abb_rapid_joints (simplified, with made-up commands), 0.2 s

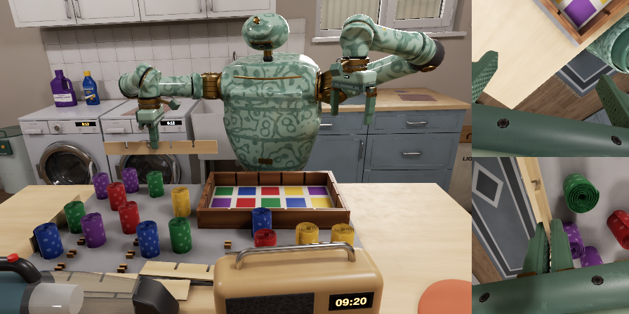R joints 108 55 -83 105 -128 128 -98, 482 -280 166, 0 -1 -100, 97 24 -1, 4. L joints 146 61 -109 112 163 -127 52, 409 303 265, 0 1 -100, -69 -72 0, 110. Torso joints 279. Base. Camera 1332 289 504, -88 -31 -37, -31 95 -4
T_ROB_R: MoveAbsJ [107.6,54.5,-83.4,104.8,-128.1,127.6,-98.3], v10, fine, tool0;
T_ROB_R: g_MoveTo 4.0;
T_ROB_L: MoveAbsJ [145.7,61.0,-109.4,112.5,162.8,-127.0,51.7], v10, fine, tool0;
T_ROB_L: g_MoveTo 110.0;
Set_torso [279.1];
Set_base [0.0,0.0,0.0];

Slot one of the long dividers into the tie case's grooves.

T_ROB_R: MoveAbsJ [105.9,46.1,-82.3,103.0,-128.3,126.7,-91.2], v300, fine, tool0;
T_ROB_R: g_MoveTo 0.0;
T_ROB_L: MoveAbsJ [145.7,61.0,-109.4,112.5,162.8,-127.1,51.8], v10, fine, tool0;
